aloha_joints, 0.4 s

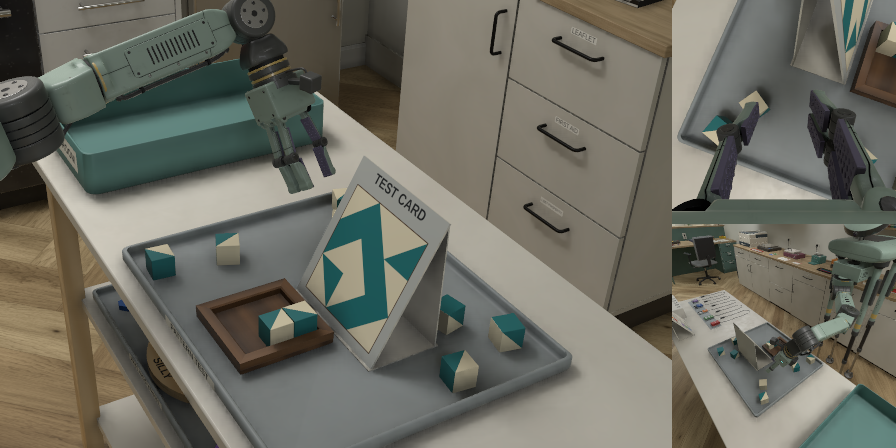R joints -47 93 75 42 68 91 68, 897 185 129, 21 -49 -84, -92 -40 0, 52. Torso joints 618. Base. Camera 334 -933 828, 40 74 -53, 89 -46 4
[-0.818, 1.627, 1.316, 0.735, 1.186, 1.584, 1.187, 0.44, 0.618, 0.000, 0.000, 0.000]

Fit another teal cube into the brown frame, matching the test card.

[-1.062, 1.455, 1.281, 1.124, 1.223, 1.170, 0.821, 0.44, 0.618, 0.000, 0.000, 0.000]
